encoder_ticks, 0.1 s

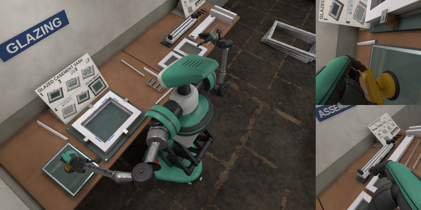R joints -16 29 98 135 81 -91 60, 252 -528 302, 78 35 -52, 41 -91 0, 96, tips 15 -12 123, 21 106 124, 4 106 125, -13 107 122, -28 104 102. L joints 74 121 -84 104 117 -24 -70, 376 640 103, 27 48 -83, -88 47 -1, 54, tips 14 0 125, 14 -93 127, 6 -45 62, -10 -43 56, -22 -42 51. Torso joints 202. Base. Camera -185 644 1263, 29 -46 -84, -80 -60 5
1868,2374,3168,3588,2972,1011,2736,96,15,-12,123,21,106,124,4,106,125,-13,107,122,-28,104,102,2890,3424,1096,3236,3381,1776,1250,54,14,0,125,14,-93,127,6,-45,62,-10,-43,56,-22,-42,51,202,0,0,2048

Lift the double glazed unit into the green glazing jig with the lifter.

1869,2374,3170,3583,2974,1010,2732,96,15,-12,123,21,106,124,4,106,125,-13,107,122,-28,104,102,2883,3441,1134,3249,3374,1744,1270,39,18,-44,121,18,-52,124,6,-45,63,-10,-43,56,-22,-42,51,202,0,0,2048
